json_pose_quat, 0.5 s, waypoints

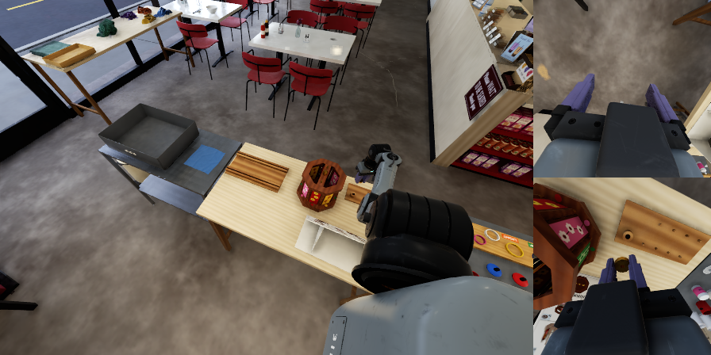R -12 -787 182, 0 0 -100, -87 -50 0, 25. L 277 168 290, 18 0 -98, 0 -100 0, 94. Base. Head -66 55. Camera 189 -66 1021, 24 -52 -82, -91 -41 0
{"right": {"position": [-0.012, -0.787, 0.182], "rotation": [0.001, 0.865, -0.502, 0.002], "gripper": 0.025}, "left": {"position": [0.277, 0.168, 0.290], "rotation": [0.001, -0.996, -0.001, -0.092], "gripper": 0.094}, "base": [0.000, 0.000, 0.000], "head": [-1.149, 0.958]}

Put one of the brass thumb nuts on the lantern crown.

{"right": {"position": [0.064, -0.812, 0.241], "rotation": [0.002, 0.945, -0.328, 0.001], "gripper": 0.000}}
